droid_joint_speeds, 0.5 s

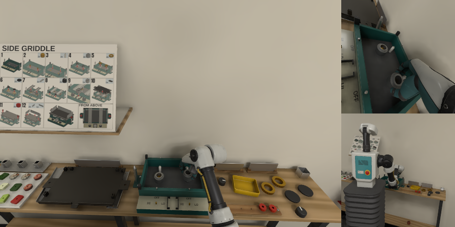R joints 26 7 94 24 -86 -25, 554 -221 71, 0 0 -100, 87 50 0, 39, tips 16 20 124, 23 74 125, 6 73 125, -10 43 56, -22 41 51. Torso joints 391. Base. Head -13 28. Camera 88 -24 680, 85 -20 -49, -23 -97 0

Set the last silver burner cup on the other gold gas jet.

[0.00, -0.01, -0.06, -0.02, 0.04, -0.05, 0.76, 0.000, 0.000, 0.000, 0.000, 0.000, 0.000, 0.000, 0.000, 0.000, 0.000, 0.000, 0.000, 0.000, 0.000, 0.000, 0.000, 0.000, 0.000, 0.000, 0.00, 0.00]
